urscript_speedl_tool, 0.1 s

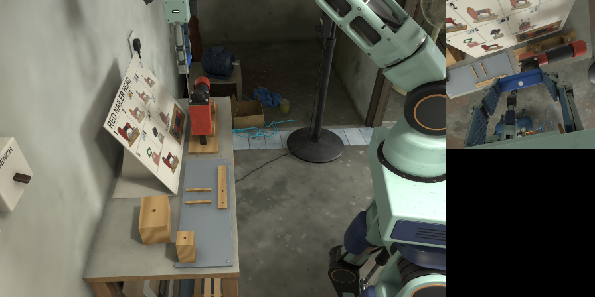R -127 453 943, 0 100 1, 3 -1 100, 75. Base. Camera 783, -3 64 77, 100 4 0

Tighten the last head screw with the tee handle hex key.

speedl(in_tool([0.001, -0.005, 0.000, 0.02, -0.02, -2.11]), a=5)
rq_move(135)
set_base([0.000, 0.000, 0.00])
